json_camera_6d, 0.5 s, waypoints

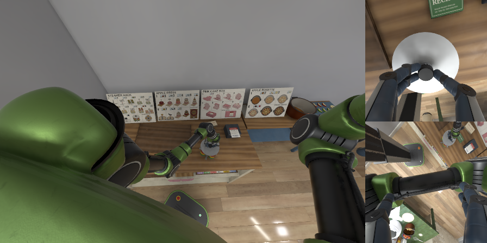R 301 107 177, 0 59 81, 54 -68 49, 126, tips 0 -75 146, 12 74 147, -12 74 147. L 222 190 968, 0 60 80, 96 21 -16, 24, tips 0 22 146, 12 -19 147, -12 -20 147. Base. Head 33 54. Camera 1819, 0 -59 -81
{"right": {"position": [0.301, 0.107, 0.177], "rotation": [-0.839, -0.440, 0.320, 0.544, -0.679, 0.493], "gripper": 0.126, "thumb": [0.000, -0.075, 0.146], "index": [0.012, 0.074, 0.147], "middle": [-0.012, 0.074, 0.147]}, "left": {"position": [0.222, 0.190, 0.968], "rotation": [0.265, -0.774, 0.575, 0.964, 0.211, -0.160], "gripper": 0.024, "thumb": [0.000, 0.022, 0.146], "index": [0.012, -0.019, 0.147], "middle": [-0.012, -0.020, 0.147]}, "base": [0.000, 0.000, 0.000], "head": [0.576, 0.942]}

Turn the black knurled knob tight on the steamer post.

{"right": {"position": [0.301, 0.106, 0.177], "rotation": [-0.839, -0.440, 0.321, 0.544, -0.679, 0.492], "gripper": 0.126, "thumb": [0.000, -0.075, 0.146], "index": [0.012, 0.074, 0.147], "middle": [-0.012, 0.074, 0.147]}, "left": {"position": [0.222, 0.190, 0.968], "rotation": [0.424, -0.730, 0.536, 0.906, 0.340, -0.254], "gripper": 0.007, "thumb": [0.000, 0.002, 0.137], "index": [0.012, -0.004, 0.141], "middle": [-0.012, -0.004, 0.141]}, "base": [0.000, 0.000, 0.000], "head": [0.575, 0.942]}
